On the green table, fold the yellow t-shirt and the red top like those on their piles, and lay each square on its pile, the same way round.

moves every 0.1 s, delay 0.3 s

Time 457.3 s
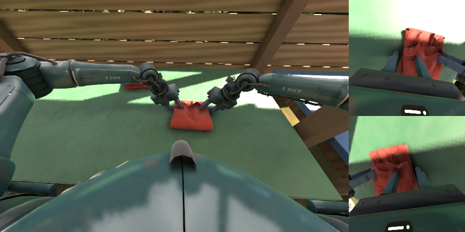C551 R536606341457589517590543499045e615540285 L501604345544589510589457487045e411539309 E503552

L500502501
R499502501500500500497 L501502500500500500497
hold
R498502500501499500496 L502501500500500500496
R497502500 L502501500
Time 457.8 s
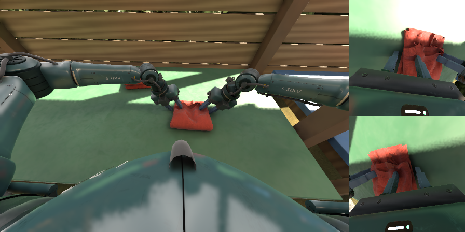C551 R536606341458589517590543499042e615540285 L501604345544589510589457487042e411540309 E503552

R497501500500500501495 L502501500500500500495
R496502500 L501501501
R497501501500500500496 L501502501500500500496
L502501500
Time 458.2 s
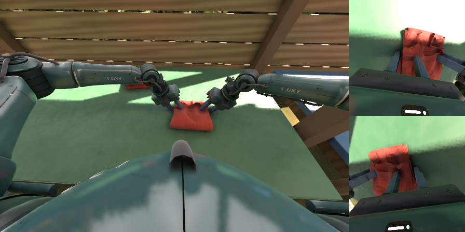C551 R535606341458589517591542500034e615540285 L502604345544589510589457487034e411540309 E503552

R498501500500500500496 L502501500500500500496
R497502500 L502501500
R497502500500500500496 L502501500500500500495
R497503501
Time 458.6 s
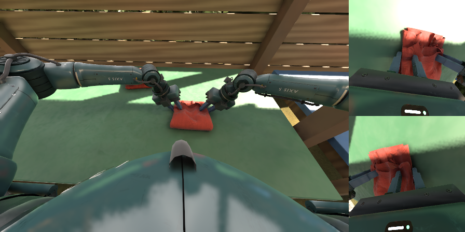C551 R534607341458589517590543500026e614540286 L503605345544589510589457487026e412540310 E503552

R498502501500500500495 L502502500500500500496
R498503501
R498502500500500501496 L502502500500500500495
R498502500 L502501499
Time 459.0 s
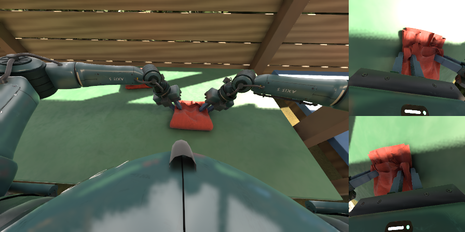C551 R533607341458589517590543500018e614540287 L503605345544589510589457487017e413540310 E503552

R498502500500500500496 L502501499500500500497
R498503500 L502502500
R498503500500500499496 L502502500500500500497
hold
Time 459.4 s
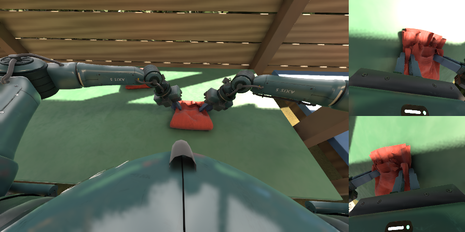C551 R532607341457589517590543500011e613541287 L504605345545589511589457487010e413540310 E503552

R499503499 L502502499
R498503499
L502502500
hold
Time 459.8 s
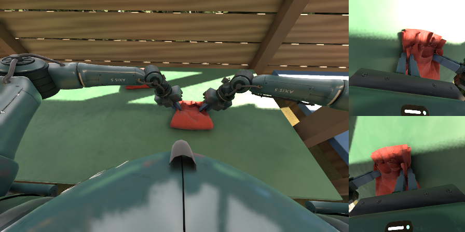C551 R532607341458589517590543500007e613541287 L505605345545589511589457486007e414541310 E503552

hold
L500501500
hold
L500502500
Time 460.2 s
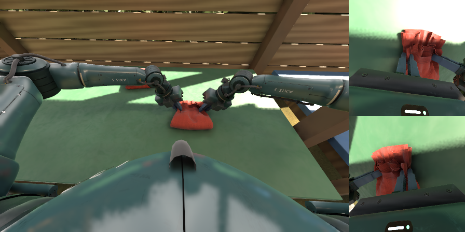C551 R531607341458589517590543500007e613541288 L505605345545589511589457486007e414541311 E503552

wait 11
R500502500500500500500 L500501500
R500501500501500500500 L500499500501500500500
R500499500502500500500 L500498500502500500500
R500498500503500499500 L500497501503500500500
R500497500503500499500 L500496501503500500500
R500496500503500500500 L500495501503500500500
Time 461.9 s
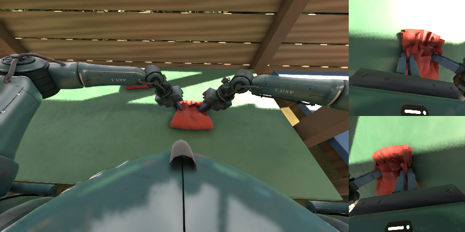C551 R531606341457588519590543501007e613540287 L505605345545589513589457485007e414540310 E503552

R501495501504500500500 L500495501504500500500
R501494501504500500500 L500495501504500500500
R500494501504500499500 L499494500504500499500
R500493501505500499500 L499494500505500499500
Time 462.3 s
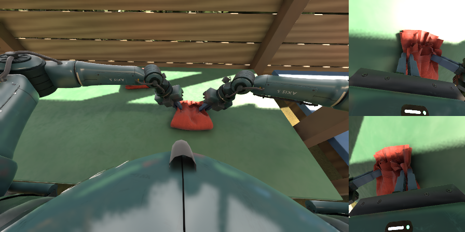C551 R531605341458588523590543503006e614540286 L505603345545588517589458483006e413539310 E503552

R501494501505500500500 L499494501505500500500
R501494500504499500500 L500494501504500500500
R501495500504500500500 L500495501503500500500
R500495500503500500500 L500496500503500500500
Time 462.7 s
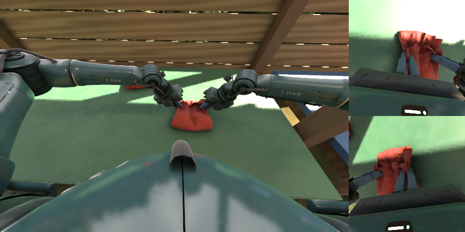C551 R532602342458586529591542506006e616539285 L505600345545586523589459481006e411537309 E503552

R500496501503500500500 L500496500503500500500
R500496501503500499500 L499496501503500500500
R500496500503500499500 L499496501503500499500
R500497500502500500500 L500497500
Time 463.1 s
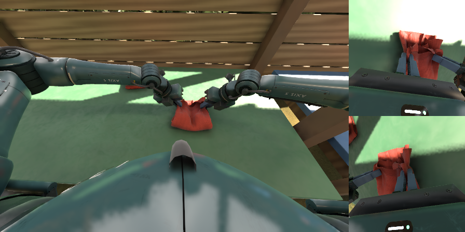C551 R532600342459585533591541508006e617538283 L505598345545585527589460479006e411536309 E503552

L500498500501500500500
hold
R500500500
hold
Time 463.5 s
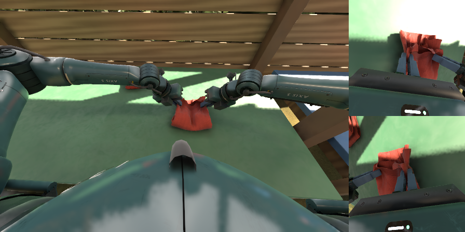C551 R532599342459584536591541509006e617538283 L505597346546584530589460477006e410536309 E503552

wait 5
R501499500
R502499500 L499500500
R503499500 L497500500
R503499500 L497500500
R502499500 L497500500
R501499500
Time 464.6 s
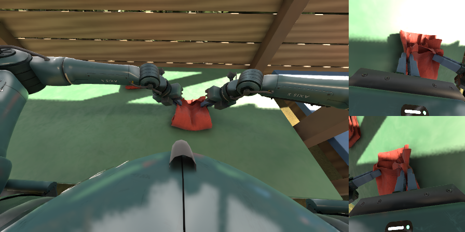C551 R532599342459584536591541509006e617538282 L504597346546584530589460477006e409535308 E503552

R501499500 L499500500
hold
hold
hold
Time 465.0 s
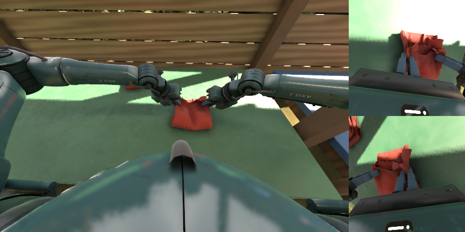C551 R533598342459584536591541509006e618538282 L503597346546584530589460477006e409536308 E503552

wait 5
B501502501
B501503502
B501504503
B502504503
B502505503
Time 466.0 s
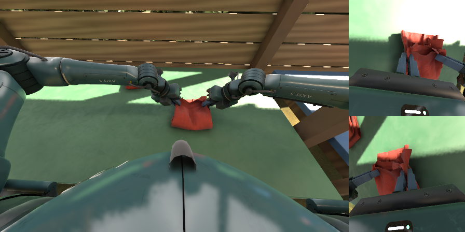C551 R533598342459584536591541509006e618538282 L503597346546584530589460477006e409536308 E503552

B503506504
B503507505
B503508505
B503509505
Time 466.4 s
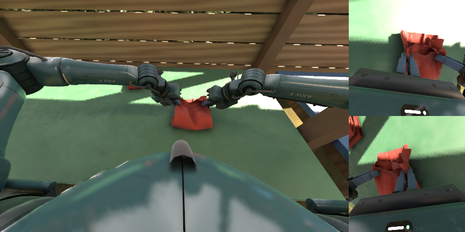C551 R533598342459584536591541509006e617538282 L503597346546584530589460477006e408536308 E503552

B503509506
B504509506
B504509506
B504510507
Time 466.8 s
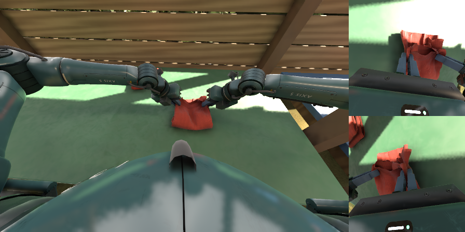C551 R533598342459584536591541509006e617538282 L503597346546584530589460477006e408536308 E503552

B504510507
B504510506
B504509506
B504509506
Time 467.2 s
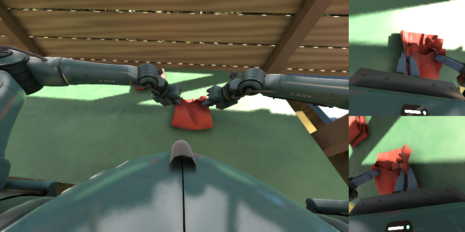C551 R533598342459584536591541509006e617538282 L503597346546584530589460477006e408536308 E503552

B503509506
B503509506
B503508506
B503508505
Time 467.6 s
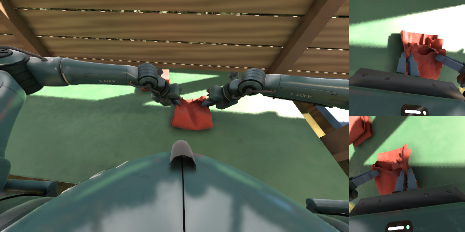C551 R533598342459584536591541509006e617538282 L503597346546584530589460477006e408536308 E503552

B503507505
B503506504
B502505503
B502505503
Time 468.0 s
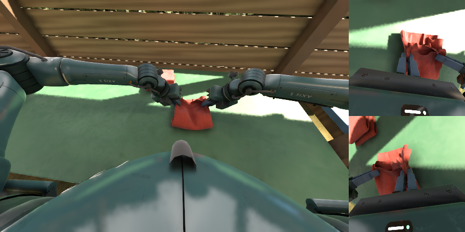C551 R533598342459584536591541509006e617538282 L503597346546584530589460477006e408536308 E503552

B502504503
hold
B500501501
hold
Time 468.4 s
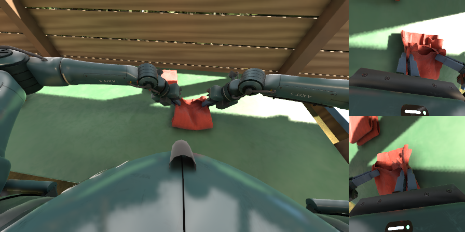C551 R533598342459584536591541509006e618538282 L503597346546584530589460477006e409536308 E503552

hold
hold
hold
hold
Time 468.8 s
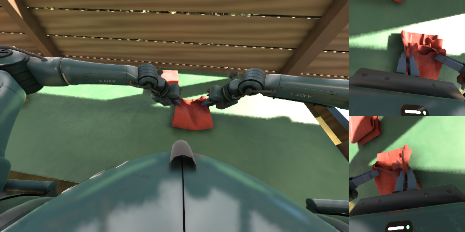C551 R533598342459584536591541509006e618538282 L503597346546584530589460477006e409536308 E503552

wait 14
B500502500
B500507500
B500515500
B500522500
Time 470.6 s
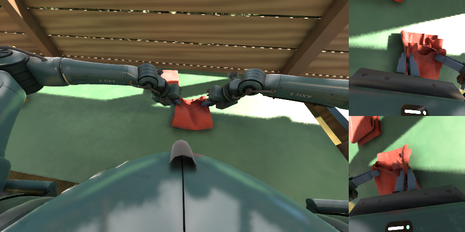C551 R533598342459584536591541509006e618538282 L503597346546584530589460477006e409536308 E503552

B500527500
B501530499
B501532499
B500531500
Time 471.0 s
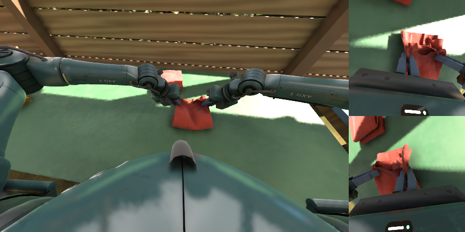C551 R533598342459584536591541509006e618538282 L503597346546584530589460477006e408536308 E503552

B500527500
B500522500
B500515500
B500508500
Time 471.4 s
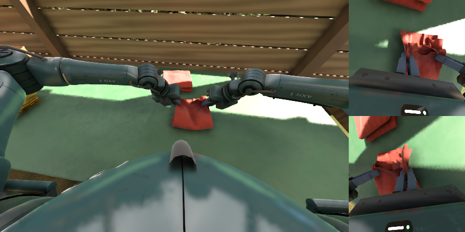C551 R534598342459584536591540509006e618538282 L503597346546584530589460477006e409536308 E503552

hold
hold
hold
hold
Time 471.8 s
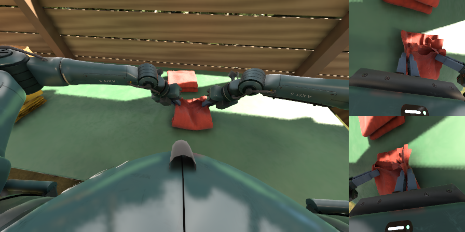C551 R533598342459584536591541509006e618538282 L503597346546584530589460477006e409536308 E503552

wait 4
R498499501501500500500 L498499501501500500500
R495498503502500500500 L495498501502499500500
R493498504502499500500 L493498502502498500500
R494498504502499500500 L493498503502498500500
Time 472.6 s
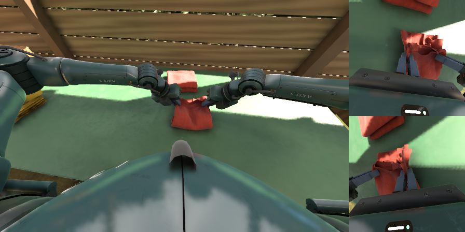C551 R533598342459584536591541509006e618538282 L503597346546584530589460477006e408535308 E503552

R494497504502500500500 L494497503502499500500
R494497505503500500500 L494497503503499500500
R493496506503499499500 L493496504503498500500
R493496506503499499500 L492496505503498499500
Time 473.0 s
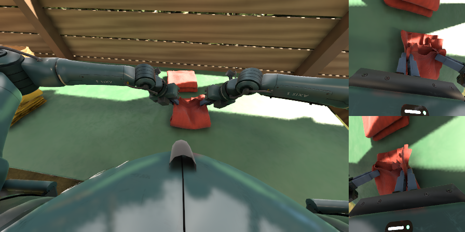C551 R531597344459583538591540511006e616538284 L500596347545583534589461478006e406535307 E503552

R494495507504499500500 L493496505503498499500
R494495507504499500500 L494496505504498500500
R494495507504500500500 L495495506504498500500
R495495508504500500500 L495495506503498500500
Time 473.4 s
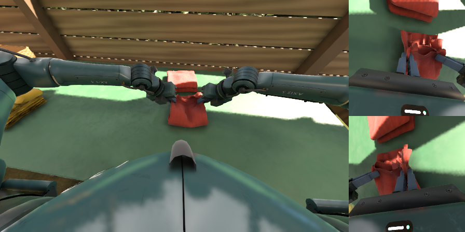C551 R527595347459581542591539514006e614538286 L497594349545581539589461478006e403535305 E503552

R496495509503500500500 L496495507503498500500
R497495509503500500500 L497495507504499500500
R497494509504501500500 L497494508504500500500
R498494509503501500500 L497494508503500500500
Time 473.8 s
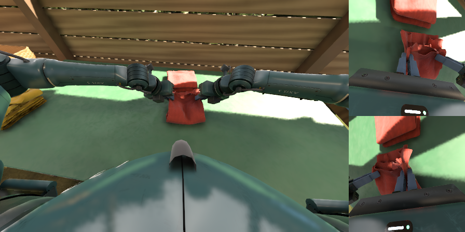C551 R525593350459579546591538517006e612538288 L495592351543579544590462479006e402535304 E503552

R498495509503500500500 L498495508503499500500
R498495509503500499500 L498495508
R499495508503501499500 L499496508502500500500
R500495508 L499496508503500500500
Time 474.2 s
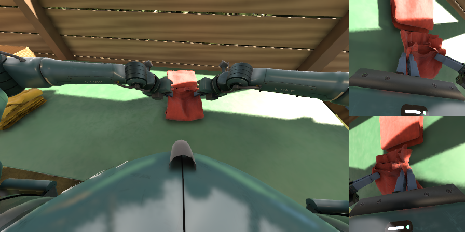C551 R524591354459576550591537517006e611537289 L494590354543576548590463478006e401534304 E503552

R500496507502500500500 L500496506
R500496506502500500500 L500496506502499500500
R500497506502500500500 L501496506
R501497506502500500500 L501497505501500500500
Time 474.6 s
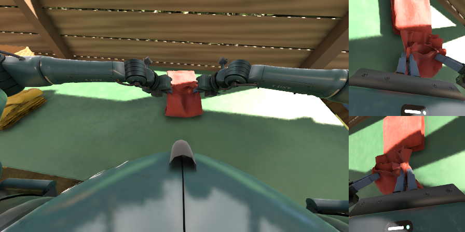C551 R524589357460575553592536518006e610537290 L493588358543574551590464477006e401534304 E503552

L500498503501500500500
R500499501
L500500500
hold
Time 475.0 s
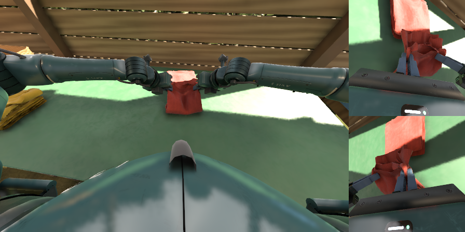C551 R524588360460573555592535519006e610537291 L494586360543573553590464477006e402533304 E503552

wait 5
R500500503 L500500503
R500499506 L500499507
R500499508 L500499508
R500499508 L500499508
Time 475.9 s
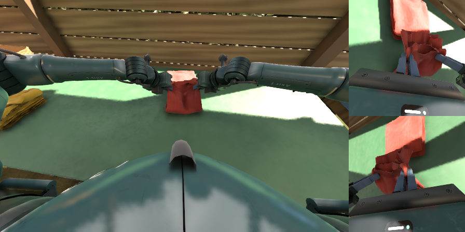C551 R524588360460573555592535519006e609537291 L494586360542573553591464477006e402534304 E503552

R501499508 L500499509501500500500
R501499509 L500499510
R500499510501500500500 L500500509
R500499510 L500500510
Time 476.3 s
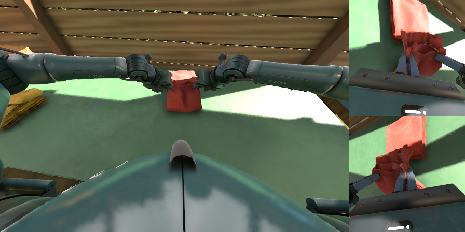C551 R524587363460573555592535519006e608537292 L494586364542573553591464477006e403533305 E503552

R500500511 L500500511
R500500512 L500499512
R500499512 L500499512
R500499513e493497506 L500499513501500500500
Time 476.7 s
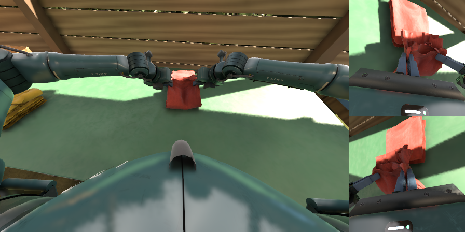C551 R524587368460573556592535519006e606537294 L494586368542573554591465477006e405534306 E503552

R500499514e494497505 L500500514
R500500514501500500500e494499505 L500500514
R500500515 L500500515
R500499516 L500500515501499500500
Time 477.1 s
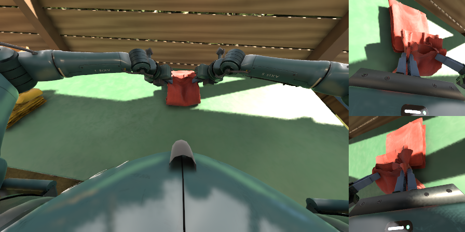C551 R524587374460573556592535519006e603536296 L494586374542573554591465476006e407534307 E503552

R500499515 L500500515
R500500515501501500500 L500500516e509498504
R500500516 L500500516
R500500516 L500500516
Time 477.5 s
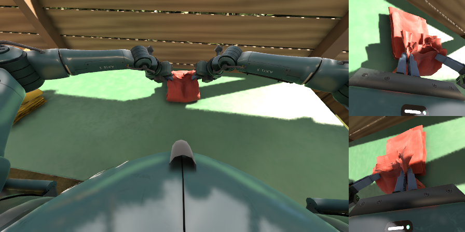C551 R524587380460572556591535520006e600537298 L494586380542572555591465477006e410534309 E503552

R500500516 L499500516501500500500
R500501515 L500500515
R500501515 L500501515
R500501515 L500502515
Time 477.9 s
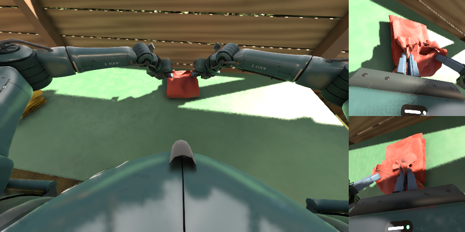C551 R524587387460572557592535519006e595538301 L493586388542572555591465477006e414535311 E503552

R500502514 L499502514
R500502513 L499502513
R500502512 L500502512
R500502512501501500500 L500502512
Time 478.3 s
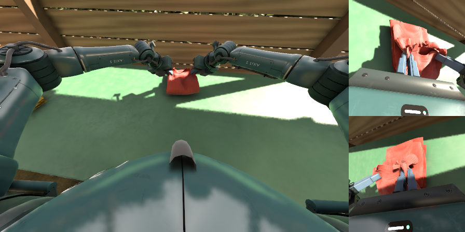C551 R523588394460572557592535519006e590539303 L493587395542572555591465476006e418536312 E503552

R500502511 L500502511
R500502510 L499502511
R500503510 L500502510501500500500
R500503510 L500502509
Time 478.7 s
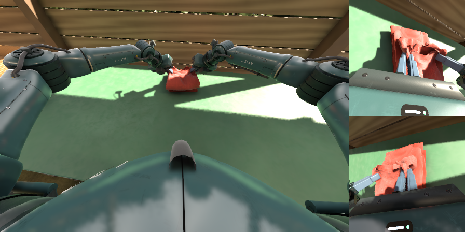C551 R523589399461572558592535519006e586541305 L493587399542572555591465476006e422538313 E503552

R499502509 L499502509
R500501508 L500502508
R500501508 L500502508
R500502507 L500502507
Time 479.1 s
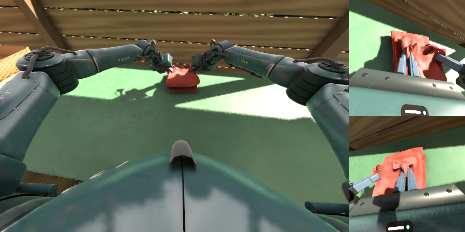C551 R523590404461572558592535519006e581542307 L493588404542572556591465476006e426540314 E503552

R499501504 L500501504
hold
hold
hold
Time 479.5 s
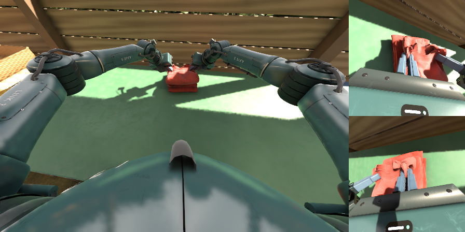C551 R523590406461572558592535519006e578543308 L493589407542572556591465476006e429541315 E503552

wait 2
R501502501 L500501501
R501503501499500500500 L500502501499500500500
R500503501 L500503501
R499503501499500500500 L499504501499500500500
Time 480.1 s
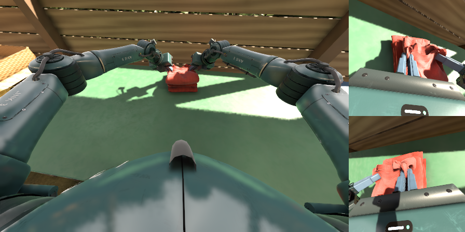C551 R523590407461572558592535519006e578543308 L493589407542572556591465476006e429541315 E503552

R500504500498500500500 L500504501499500500500
R500505500 L500505501498500500500
R500506501498500499500 L500505501
R500506502 L499506501498499501500
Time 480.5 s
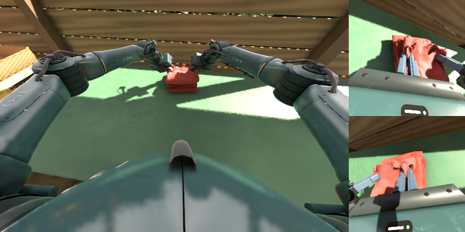C551 R523592407461573556592536518006e576544308 L493591407542573554591465477006e430542315 E503552

R500506501498500500500 L499507501498500501500
R500508500498500500500 L500507501498500500500
R500500500500500500500 L500500500500500500500
R500499500500500500500 L500499499500500501500
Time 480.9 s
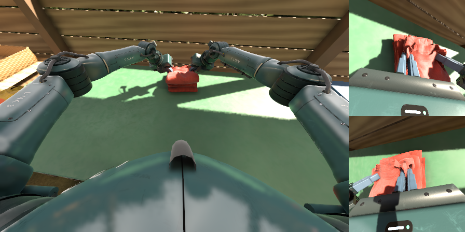C551 R523593407461574555592536517006e574545309 L492592408542574553591464478007e432543315 E503552

hold
hold
hold
hold
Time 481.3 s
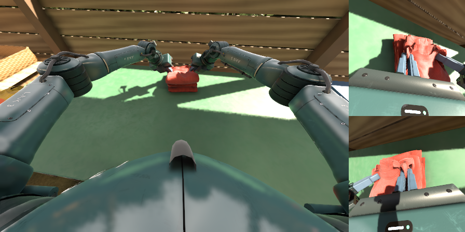C551 R523593407461574554592536517006e574545309 L493592408542574552591465478006e431543315 E503552

hold
R501501499499500500496 L500501500499500500496
R502501499498500500505 L499501500499500500505
R503500500 L498500500
R503500501500500499506 L496500500499500500510
R503499501 L497498500
R503498500500500500505 L498498501500500500505
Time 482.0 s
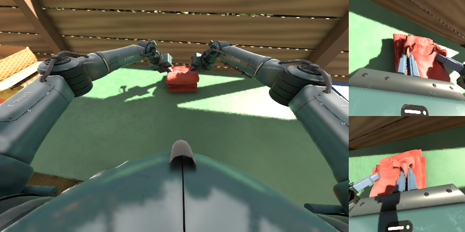C551 R524593407461575553592536517011e574545309 L492592407542575552591464478011e431543315 E503552

R503498500 L498499501
R502499500500500500506 L498499500500500500506
R502499500 L497498500
R502498500500500500505 L497498500500500500505
